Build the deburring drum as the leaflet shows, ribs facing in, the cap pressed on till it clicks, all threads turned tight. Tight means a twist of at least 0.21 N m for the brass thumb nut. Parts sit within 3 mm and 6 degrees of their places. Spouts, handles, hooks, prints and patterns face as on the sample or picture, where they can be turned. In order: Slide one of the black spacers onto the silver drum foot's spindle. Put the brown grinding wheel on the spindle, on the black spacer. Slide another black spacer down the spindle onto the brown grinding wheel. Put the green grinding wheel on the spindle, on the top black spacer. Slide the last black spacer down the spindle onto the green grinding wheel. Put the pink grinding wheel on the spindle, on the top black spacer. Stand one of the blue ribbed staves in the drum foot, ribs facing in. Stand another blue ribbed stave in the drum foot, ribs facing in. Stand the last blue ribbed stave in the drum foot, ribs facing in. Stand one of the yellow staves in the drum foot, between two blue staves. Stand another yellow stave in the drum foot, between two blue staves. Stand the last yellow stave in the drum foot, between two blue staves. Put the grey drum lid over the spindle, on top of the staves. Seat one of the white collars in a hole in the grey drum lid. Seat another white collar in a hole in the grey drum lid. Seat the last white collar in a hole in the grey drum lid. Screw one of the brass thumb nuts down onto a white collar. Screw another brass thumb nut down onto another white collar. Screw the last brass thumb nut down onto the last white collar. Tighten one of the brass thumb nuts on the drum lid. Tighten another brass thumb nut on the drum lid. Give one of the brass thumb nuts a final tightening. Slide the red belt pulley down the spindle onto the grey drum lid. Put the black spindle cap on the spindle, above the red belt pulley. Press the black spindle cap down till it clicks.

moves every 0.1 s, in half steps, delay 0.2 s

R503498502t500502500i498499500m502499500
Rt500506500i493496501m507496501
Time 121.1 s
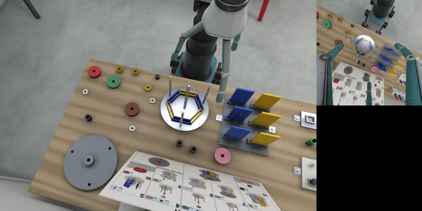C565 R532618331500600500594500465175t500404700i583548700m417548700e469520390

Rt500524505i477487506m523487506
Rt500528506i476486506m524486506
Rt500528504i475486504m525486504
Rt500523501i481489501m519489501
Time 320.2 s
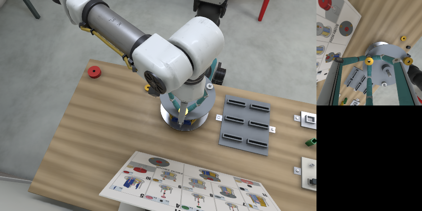C565 R516646312500600500533500595021t500483699i515508699m485509699e448578368

R503500502500642500500
R503500502500642500500
R504500501502642501500
R504500501500638500500
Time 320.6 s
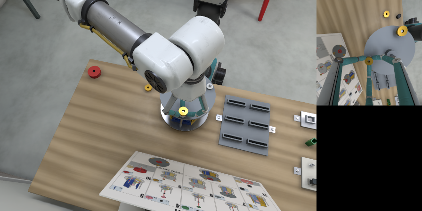C565 R516646312500600500590500543021t500483699i514508699m485509699e448576369

R503500500500626500500
R502500501500612500500
R503500502500596500500e504466505
R502500501500568500500e505458506
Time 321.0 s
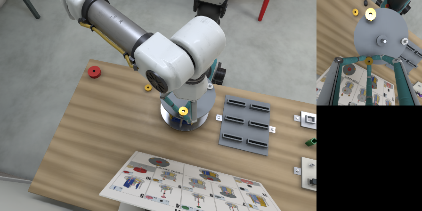C565 R516646312500600500596500471021t500483699i515508699m485508699e448574369

R502500501500538500500
hold
hold
hold
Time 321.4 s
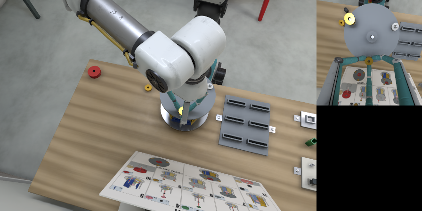C565 R516646312500600500579500438021t500483699i514508699m485508699e449569370

hold
R502498501
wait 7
R502500501500496500500t500507498i490495496m510493496
R502500501500486500500t500502499i497499499m503498499
R502500501500450500500t500499500i501500500m499500500
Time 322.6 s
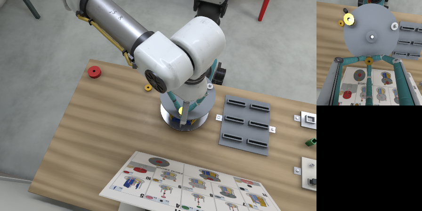C565 R516646312500600500578500438022t500483699i515508699m485508699e449569370

R502500501500410500500t500499500i501500500m499501500
R502498501499380502500t500498500i502500500m499501500
R503498500499366502500t500498500i502501500m498501500
R503496500499362502500t500498500i502501500m498501500
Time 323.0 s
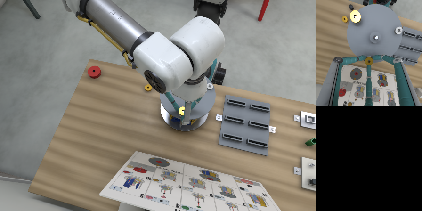C565 R516647312501600500590500456025t500481699i516509700m483509699e449570370

R503498500500360500500t500499500i502501500m499501500
R503498502500358500500i502501500m499501500
R503498502500358500500t500499501
R503498502499360502500
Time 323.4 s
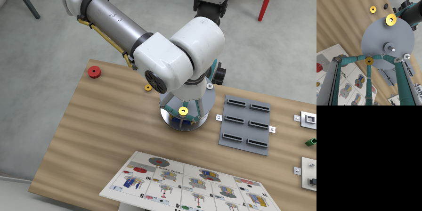C565 R516647312500600500596500529030t500479699i518510700m481510700e448572369

R502498501499360502500
R502498501500360500500e497508500
R502498501500360500500
R503496500500360500500
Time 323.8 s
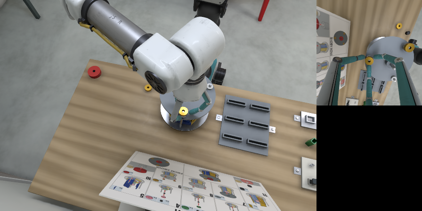C565 R516647312500600500547500588032t500478700i520511700m480511700e448575369

R504498501500360500500
R504498501500358500500
R503498502500358500500
R502498501500360500500
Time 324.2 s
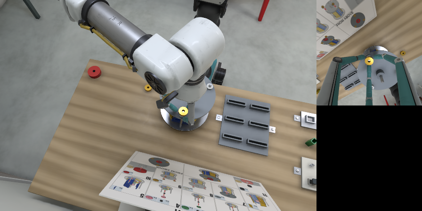C565 R516646312500600501471500596032t500478700i520511700m480511700e448576369

R503498502498360499500
R502498501498360499500
R502498501498360499500
R502498501499360502500e501506498
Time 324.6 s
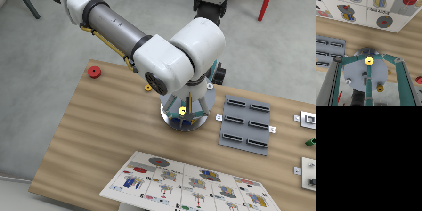C565 R516647312500600501412500548032t500478700i520511700m480511700e448578368

R503498502499360502500
R503498502499360502500
R503498502500360500500
R502498501500360500500
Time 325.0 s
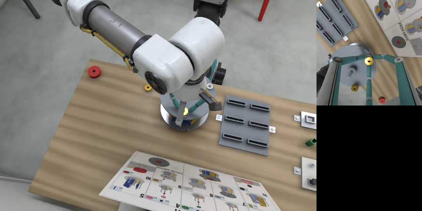C565 R516647312500600500404500472032t500478700i520511700m480511700e448579368

R503498500500358500500
R503498500500358500500
R503498500500358500500
R503498502500360500500e500502500
